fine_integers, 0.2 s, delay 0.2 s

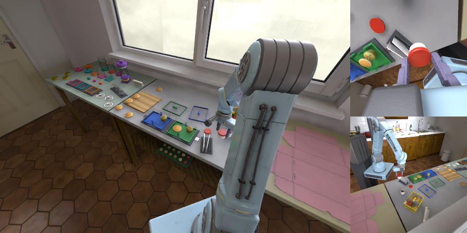R 417 -203 939, 0 0 -100, -90 -43 0, 43. Base. Head -18 42. Camera 19 159 1462, 71 -23 -67, -31 -95 0
41679,-20285,93901,26566,-16757,-45,4277,0,0,0,-3135,7322

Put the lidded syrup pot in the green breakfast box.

48153,-13398,93817,25282,-18586,-50,3348,-4,-2,0,-3140,7322
